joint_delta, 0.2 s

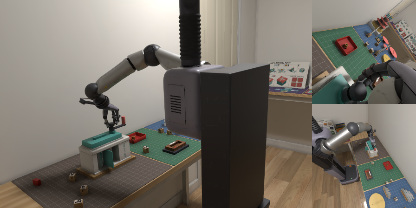R joints 115 -6 43 72 110 86 -39, 534 -12 192, 0 0 -100, 17 -99 0, 37, tips 11 15 104, 20 64 105, 5 64 105, -9 35 50. Torso joints 831. Base. Camera -437 639 552, 69 -68 -23, -71 -70 -5

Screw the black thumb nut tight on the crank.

R532527502588437432444501t500500500i500500500m500500500r500499504 B500500500
